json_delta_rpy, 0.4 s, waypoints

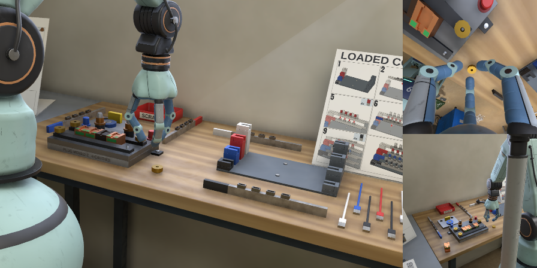R 338 -78 69, 0 0 -100, 20 -98 0, 30, tips 0 -23 147, 20 11 146, -20 12 147. Base. Camera -483 -500 381, 89 34 -31, 37 -92 7

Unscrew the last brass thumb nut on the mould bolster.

{"arm": {"position": {"x": 34.0, "y": 42.7, "z": -1.0}, "rotation": {"roll": 0.3, "pitch": 0.0, "yaw": -50.3}, "thumb": {"thumb_x": 0.0, "thumb_y": 0.2, "thumb_z": 0.0}, "index": {"index_x": -0.4, "index_y": -0.5, "index_z": 0.2}, "middle": {"middle_x": 0.1, "middle_y": 0.0, "middle_z": 0.1}}}
